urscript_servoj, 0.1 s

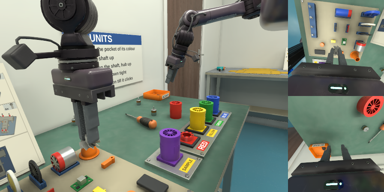R joints 71 67 -85 108 -64 -23 125, 506 -298 137, 34 0 -94, 0 100 0, 33. L joints 100 68 -119 122 -72 -7 52, 369 283 137, 0 0 -100, 100 0 0, 14. Torso joints 797. Base. Camera 111 451 281, 58 -77 -25, -81 -59 -4
servoj([1.2451, 1.1676, -1.4831, 1.8823, -1.1119, -0.3999, 2.1773]) # right
rq_move(177) # right
servoj([1.7537, 1.1883, -2.0684, 2.1351, -1.2531, -0.1158, 0.9155]) # left
rq_move(223) # left
set_torso([0.797])
set_base([0.000, 0.000, 0.0000])

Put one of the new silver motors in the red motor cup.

servoj([1.2466, 1.1602, -1.4835, 1.8746, -1.1149, -0.3990, 2.1770]) # right
servoj([1.7524, 1.1874, -2.0691, 2.1280, -1.2507, -0.1133, 0.9097]) # left
rq_move(239) # left
set_base([0.004, 0.003, 0.0101])
